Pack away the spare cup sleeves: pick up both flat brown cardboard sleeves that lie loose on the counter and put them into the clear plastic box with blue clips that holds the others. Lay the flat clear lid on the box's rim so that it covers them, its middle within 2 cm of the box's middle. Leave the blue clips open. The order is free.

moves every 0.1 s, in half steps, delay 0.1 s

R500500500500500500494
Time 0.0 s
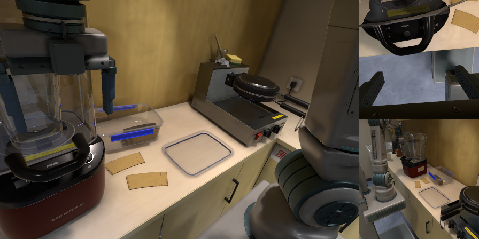C531 R464548313500600500576500565110e551473312

R511504513500494500500
R525512532500486500491
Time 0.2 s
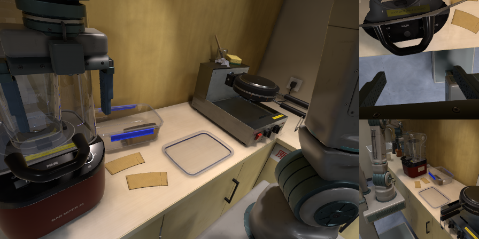C531 R465549314501600500575500566104e552473312

R541522554500478500500
R554530569500472500490
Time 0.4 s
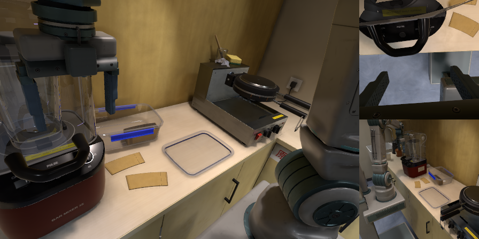C531 R471552321500600500568500573085e555472313

R559538578500466500500
R559544578500464500500
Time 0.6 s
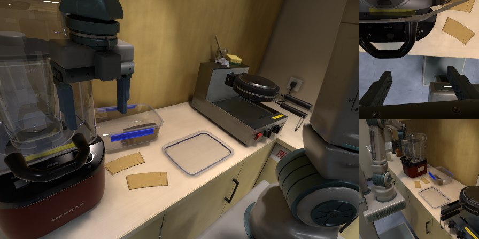C531 R475555327500600500561500579085e559471314

R556554573500464500500
R552566567500464500500
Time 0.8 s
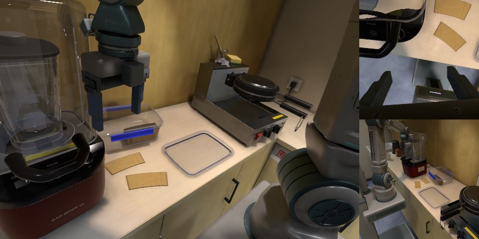C531 R481560335500600499550501587085e561471315

R547576562502464500500
R543582556502464498500
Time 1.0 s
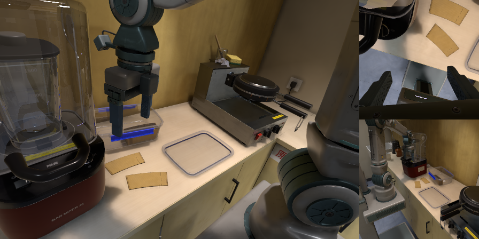C531 R486568342500600499538501592085e561471316

R539586554502464498500
R537586552500466500500
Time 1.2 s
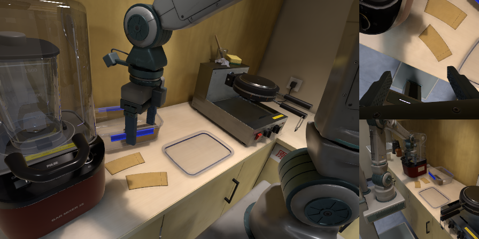C531 R491577347501600500526500597085e559471318

R538588550500466500500
R536590547500464500500
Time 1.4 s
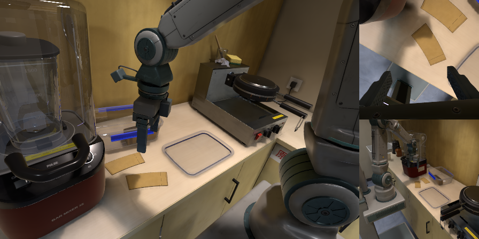C531 R495586353500600499514500599085e555472321

R529596539502464500500
R522600528502464500500
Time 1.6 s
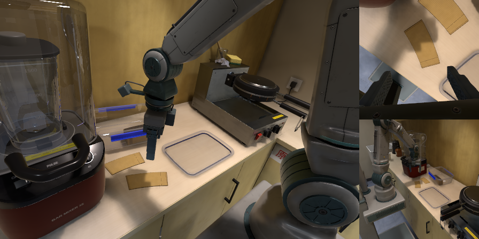C531 R498596357500600500501500600085e549474324

R512600517500464500500
R505596509500468500500
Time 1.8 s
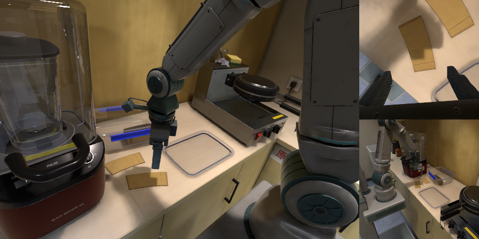C531 R499610359501600499485501599085e542477330

R502578502500474500500
R500554498502482502500
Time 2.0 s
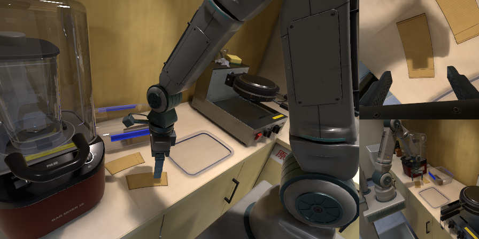C531 R500616359501600499478501597085e536481334

R500528500502490502500
R500510500
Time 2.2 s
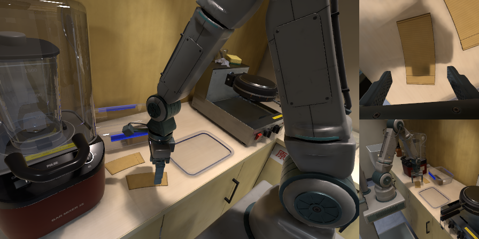C531 R500619359500600500474500596085e534483336

hold
hold
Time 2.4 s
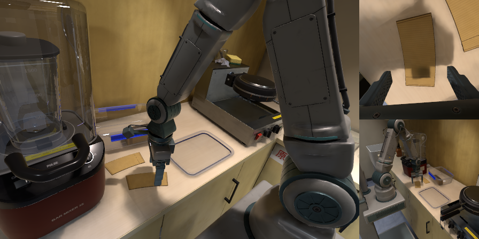C531 R499620359500600500473500596085e534483336

R498502500
R484514495
R471528491
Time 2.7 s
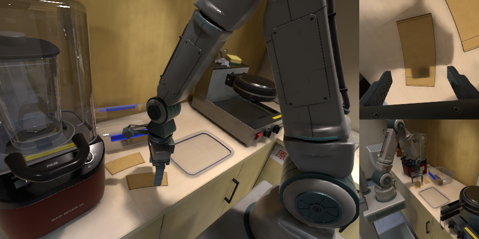C531 R499620359500600500474500596085e532484336

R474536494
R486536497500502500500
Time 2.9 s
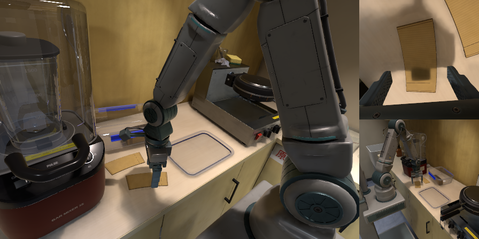C531 R496624358500600500473500596085e528486337

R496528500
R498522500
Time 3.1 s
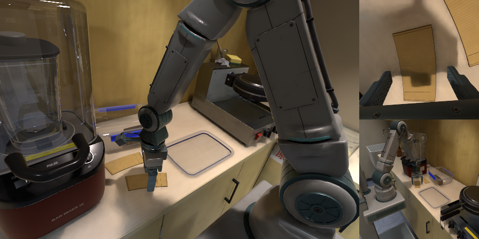C531 R495627358500600500474500597085e525488339

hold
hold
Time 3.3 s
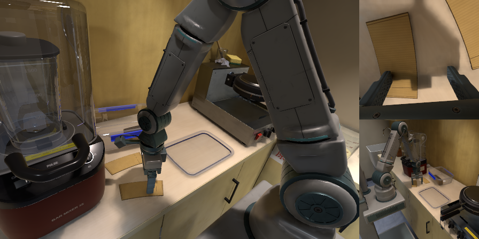C531 R495628358500600499474501597085e525489340

R500490500502500500500
R499468494
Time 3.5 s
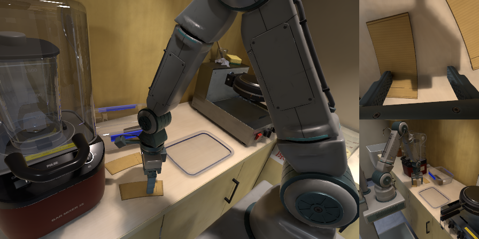C531 R495628358500600499474502597085e526488339

R491452471
R485458448502502500500e517474441
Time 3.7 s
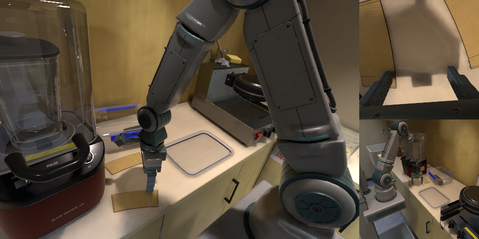C531 R494624357500600499474501597085e529485335

R486492453e494492459
R491524469500502500500
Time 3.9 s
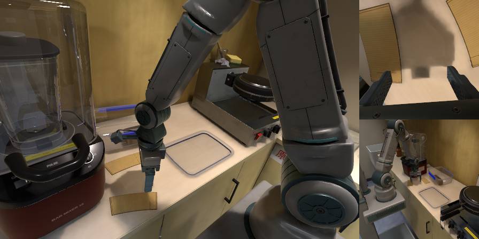C531 R492620351500600500475500597085e529484330

R497540490
R498536498
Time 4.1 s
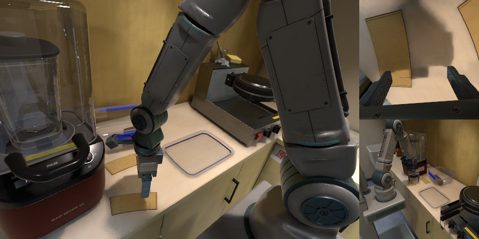C531 R492624348500600500475500597085e525486331

R500528500
R500520500
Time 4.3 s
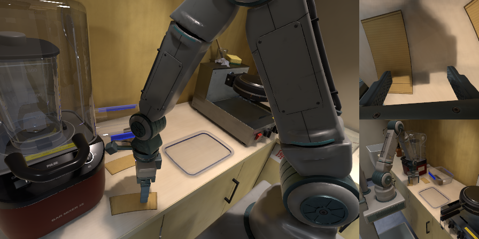C531 R492627348500600500475500597085e523488332

R500512500
hold
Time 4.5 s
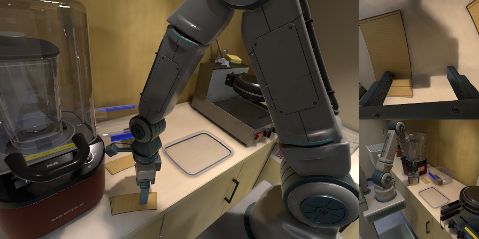C531 R492628348500600499475501597085e523488333

hold
R500488498
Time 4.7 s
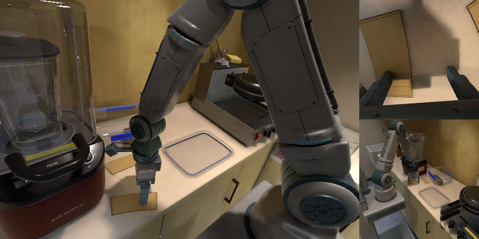C531 R492628348500600498475502597085e523488334

R499464492
R491450465
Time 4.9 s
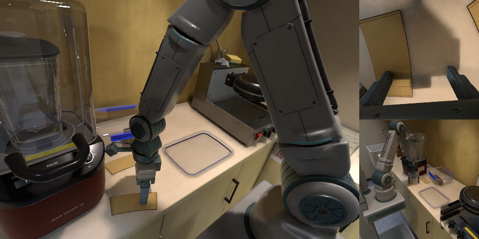C531 R492626348500600499476501597085e525486331

R483456440
R481490442
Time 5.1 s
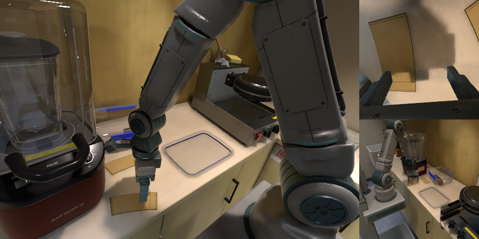C531 R490620342500600500475500597085e528483326

R488524461
R493540483
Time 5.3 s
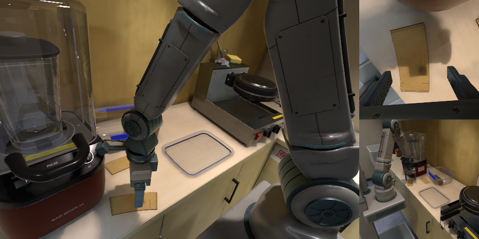C531 R489621338500600500475500597085e526484323

R499540494
R500532500
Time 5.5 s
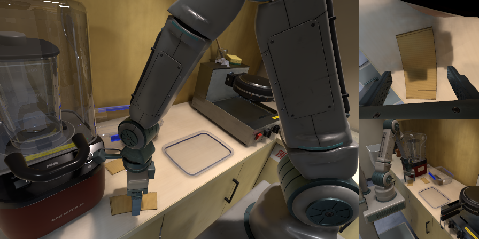C531 R488625336500600500475500597085e522487324

R500522502
R500512502
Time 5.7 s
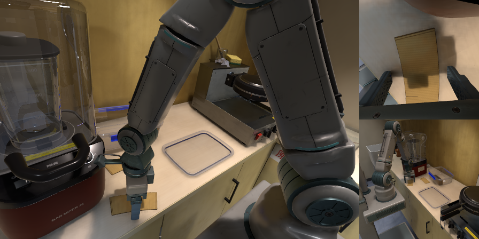C531 R488628336500600500475500597085e520488325

R500508500
hold
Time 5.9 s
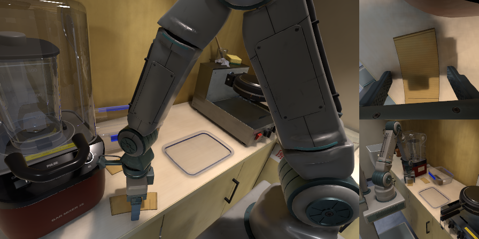C531 R488628336500600500475500597085e520488325

hold
R500506500500500500491
R500504500500500500473
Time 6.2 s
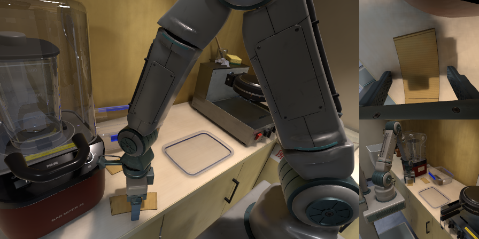C531 R488628336500600500475500597085e520488325

hold
R500498502
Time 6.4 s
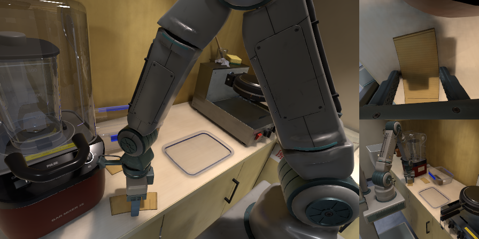C531 R488628336500600500475501597060e520488325

R501474506
R503442510500498500500
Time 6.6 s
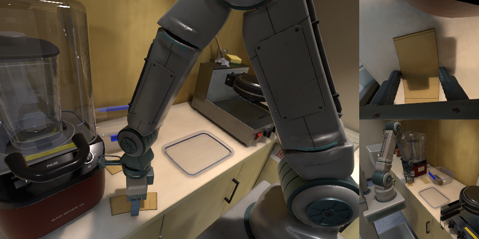C531 R488627337501600500475501597060e522487325

R508412521500496500500
R509400533500494500500
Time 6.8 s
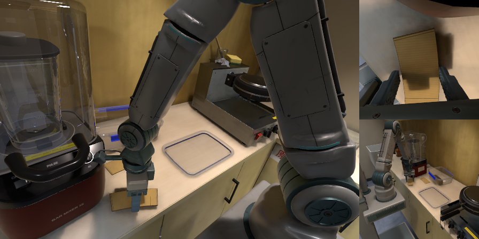C531 R489621338500600500474501597060e529482324

R510402549500492500500
R510414563500492500500
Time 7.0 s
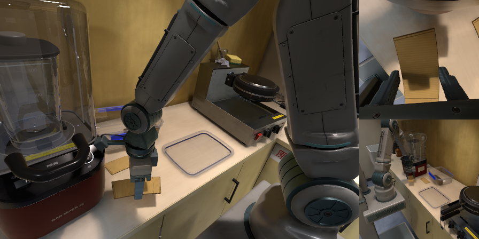C531 R490610342500600500472500596060e539478324

R508440583500492500500
R507466601500490500500
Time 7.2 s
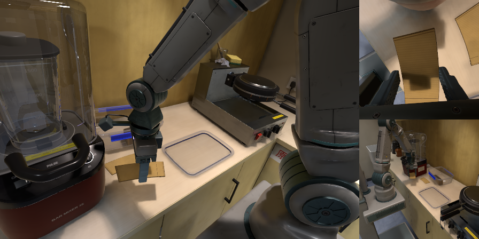C531 R491601349500600500469500595060e544476325

R502488611500490498500
R494498610502492498500e470520539
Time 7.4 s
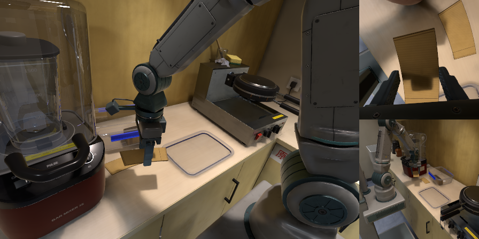C531 R491598363500600499465501594060e543477329

R476502606502492500500
R459502601502492500500
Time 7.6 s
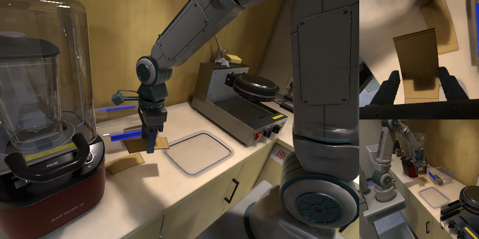C531 R489599374500600500462500593060e539480334

R441504593500492500500
R428504584500492500500
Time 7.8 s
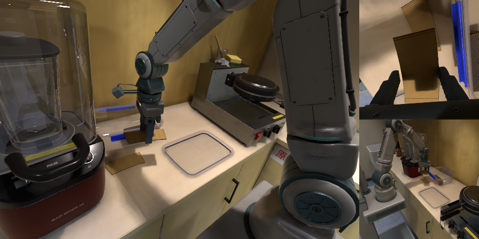C531 R483599384500600500460501591060e534484340

R419502577502492500500
R417502575502494500500
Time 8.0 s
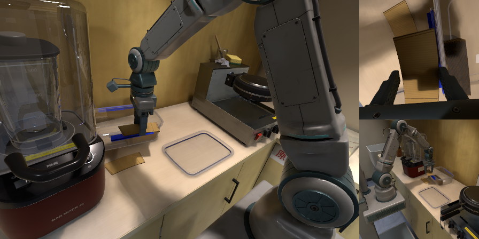C531 R477599390501600499458501591060e528489345

R415502573500494502500
R417502571500492502500
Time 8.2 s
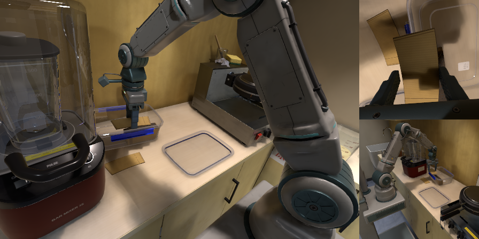C531 R468600398501600500455501590060e523496350

R428500564
R439500553502494500500
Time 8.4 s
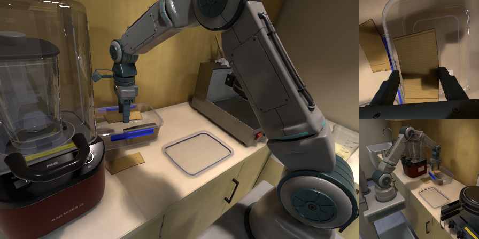C531 R460600406500600499453501588060e518503355

R459500536
R476500520
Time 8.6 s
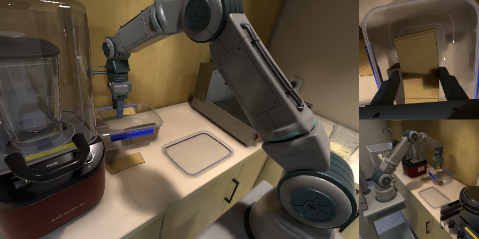C531 R454600411501600500451501587060e515508358

R491498507
hold
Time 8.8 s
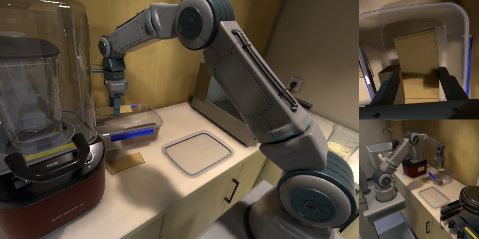C531 R452600412501600500451500587060e514509359

R500500500
hold
R500504500
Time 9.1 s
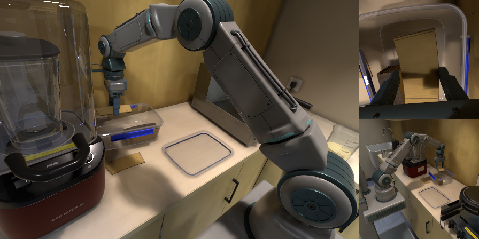C531 R452600412500600500451500587060e514509359

R500522500
R500546500e486518503
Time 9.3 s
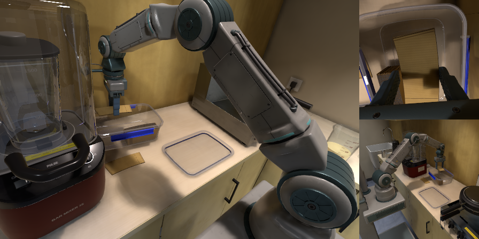C531 R452600412500600500451500587060e514510359

R500568502e481526506
R498576500e481532510
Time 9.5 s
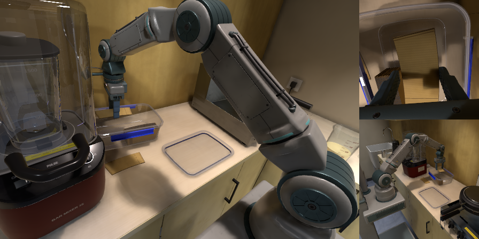C531 R452606412500600500451500587060e512512359

R500574502e485532513
R502564500e487530511
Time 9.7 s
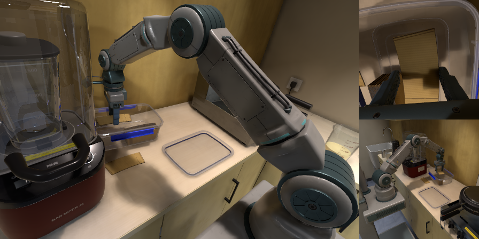C531 R452614412500600500451500587060e510516361

R502550500e489524507
R500536500
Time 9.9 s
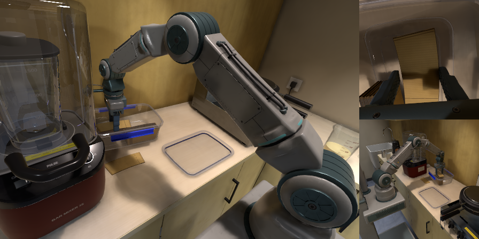C531 R452622412500600500451500587060e509519362

R500528500
R500524500
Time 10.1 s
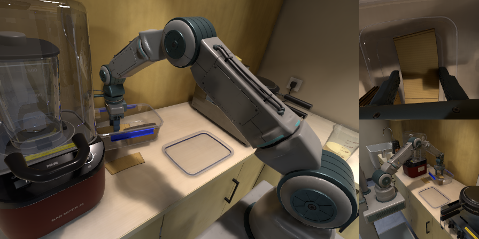C531 R452624412500600500451500587060e508520362

R500516500
hold
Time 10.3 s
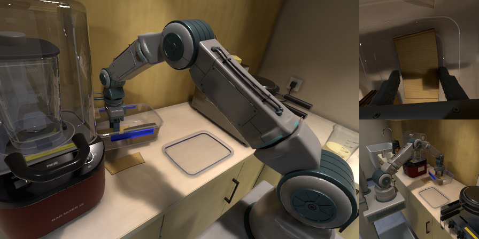C531 R452627412500600500451500587060e508521363

hold
hold
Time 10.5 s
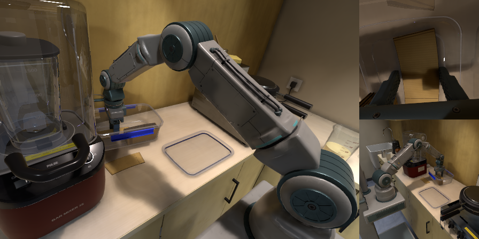C531 R452627412500600500451500587060e508521363

R500498500500498500512
hold
hold
